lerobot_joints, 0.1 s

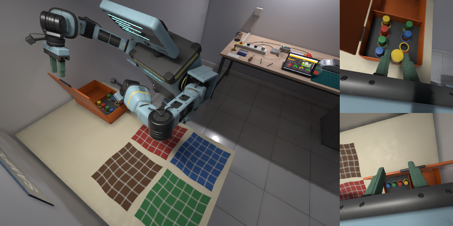R joints 149 40 -89 89 100 -94 38, 564 -210 389, 36 7 -93, 23 -97 1, 50. L joints 125 17 -96 126 -113 48 41, 355 -113 168, 14 -66 -74, -98 -20 0, 26. Torso joints 389. Base. Camera 638 592 831, -49 -45 -74, -72 69 6
{"right_j1.pos": 149.2, "right_j2.pos": 39.6, "right_j3.pos": -88.7, "right_j4.pos": 89.4, "right_j5.pos": 100.3, "right_j6.pos": -94.2, "right_j7.pos": 38.2, "right_grip.pos": 45, "left_j1.pos": 125.2, "left_j2.pos": 17.4, "left_j3.pos": -95.7, "left_j4.pos": 125.8, "left_j5.pos": -113.1, "left_j6.pos": 48.1, "left_j7.pos": 41.0, "left_grip.pos": 23, "t1.pos": 389.5, "forward.pos": 0.0, "left.pos": 0.0, "turn_left.pos": 0.0}

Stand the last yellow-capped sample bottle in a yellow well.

{"right_j1.pos": 149.0, "right_j2.pos": 39.7, "right_j3.pos": -88.9, "right_j4.pos": 89.7, "right_j5.pos": 100.2, "right_j6.pos": -94.0, "right_j7.pos": 38.3, "right_grip.pos": 45, "left_j1.pos": 124.5, "left_j2.pos": 9.9, "left_j3.pos": -95.7, "left_j4.pos": 122.7, "left_j5.pos": -117.5, "left_j6.pos": 49.8, "left_j7.pos": 47.8, "left_grip.pos": 20, "t1.pos": 391.2, "forward.pos": 0.0, "left.pos": 0.1, "turn_left.pos": 0.0}
